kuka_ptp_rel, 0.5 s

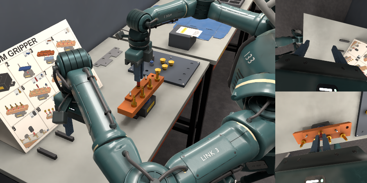R joints 95 13 -87 85 -85 94 -108, 467 -1 126, 0 0 -100, 0 -100 0, 11. L joints 90 67 -72 102 93 -108 -56, 435 362 171, 1 1 -100, 100 -2 1, 76. Torso joints 256. Base. Camera 75 758 699, 37 -71 -60, -89 -46 0

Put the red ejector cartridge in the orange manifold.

R: PTP_REL {A1 -1.15, A2 0.14, A3 -0.73, A4 0.35, A5 -1.00, A6 -1.10, A7 0.09}
R: GRIP(6.7)
